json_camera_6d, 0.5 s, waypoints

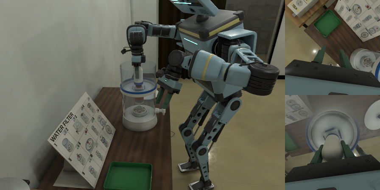R -25 -120 1181, 3 89 46, 15 -46 88, 53. L 84 38 898, -33 91 26, -46 -40 79, 44. Base. Camera 761, -3 -89 -46
{"right": {"position": [-0.025, -0.120, 1.181], "rotation": [-0.989, -0.039, 0.145, 0.146, -0.456, 0.878], "gripper": 0.053}, "left": {"position": [0.084, 0.038, 0.898], "rotation": [-0.820, -0.145, -0.554, -0.465, -0.396, 0.792], "gripper": 0.044}, "base": [0.000, 0.000, 0.000]}

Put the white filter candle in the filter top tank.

{"right": {"position": [-0.025, -0.119, 1.181], "rotation": [-0.362, -0.423, 0.830, 0.932, -0.190, 0.310], "gripper": 0.043}, "left": {"position": [0.084, 0.038, 0.897], "rotation": [-0.820, -0.145, -0.554, -0.465, -0.396, 0.792], "gripper": 0.044}, "base": [0.000, 0.000, 0.000]}
